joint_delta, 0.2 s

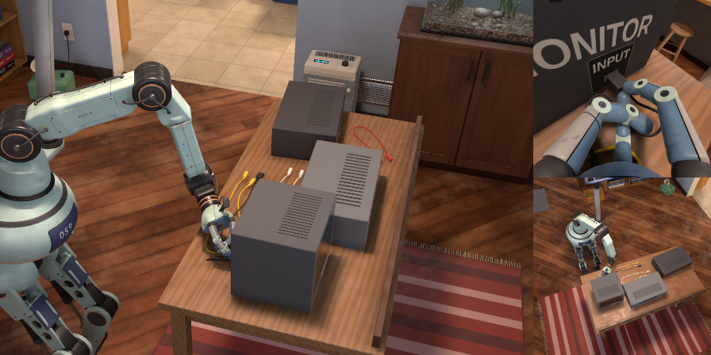R joints -25 57 103 -103 66 -85, 552 43 43, 64 -66 -39, -77 -56 -31, 15, tips 0 28 102, 10 4 144, -5 5 143. Torso joints 276. Base. Camera 995 -1275 1307, -21 78 -58, 96 28 3

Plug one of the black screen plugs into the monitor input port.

R505500502489498505485t500500500i490496495m512492492
